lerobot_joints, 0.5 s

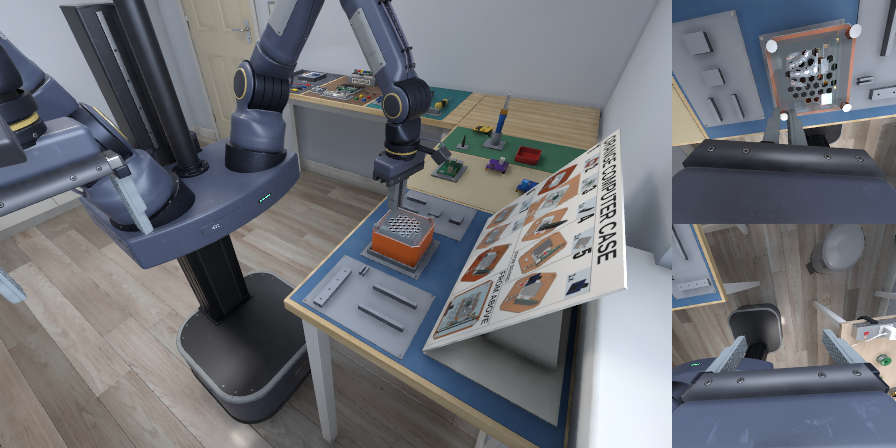R joints 5 1 2 107 -21 72 4, 362 -300 273, 0 0 -100, 0 -100 0, 110. L joints -12 37 -16 106 -16 40 2, 453 211 83, 0 0 -100, -18 -98 0, 10. Torso joints 532. Base. Camera 716 -312 484, -50 60 -62, 78 62 -4
{"right_j1.pos": 5.2, "right_j2.pos": 0.9, "right_j3.pos": 2.0, "right_j4.pos": 107.5, "right_j5.pos": -21.1, "right_j6.pos": 71.7, "right_j7.pos": 3.6, "right_grip.pos": 100, "left_j1.pos": -12.4, "left_j2.pos": 36.8, "left_j3.pos": -16.2, "left_j4.pos": 105.6, "left_j5.pos": -16.5, "left_j6.pos": 39.7, "left_j7.pos": 1.6, "left_grip.pos": 9, "t1.pos": 531.8, "forward.pos": 0.0, "left.pos": 0.0, "turn_left.pos": 0.0}

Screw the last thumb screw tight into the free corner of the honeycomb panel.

{"right_j1.pos": 5.2, "right_j2.pos": 0.9, "right_j3.pos": 2.0, "right_j4.pos": 107.5, "right_j5.pos": -21.2, "right_j6.pos": 71.7, "right_j7.pos": 3.6, "right_grip.pos": 100, "left_j1.pos": 1.0, "left_j2.pos": 35.8, "left_j3.pos": 1.1, "left_j4.pos": 105.4, "left_j5.pos": -30.7, "left_j6.pos": 43.1, "left_j7.pos": -55.3, "left_grip.pos": 0, "t1.pos": 531.8, "forward.pos": 0.0, "left.pos": 0.0, "turn_left.pos": 0.0}
